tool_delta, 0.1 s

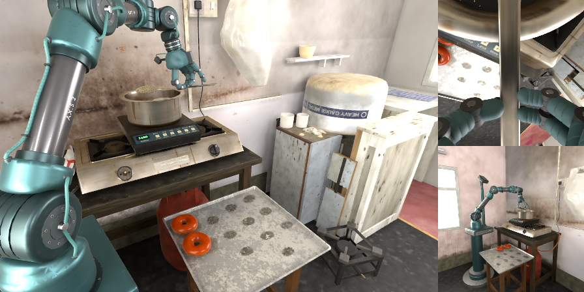R -129 205 986, 24 97 10, 43 -20 88, 12, tips 0 -17 128, 35 83 142, 12 14 131, -12 14 131, -35 83 143. Camera 1305, 0 42 91, 100 1 0

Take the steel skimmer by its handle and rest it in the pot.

R513509505496495492488t500503499i500500500m500499498r500498500l500500499
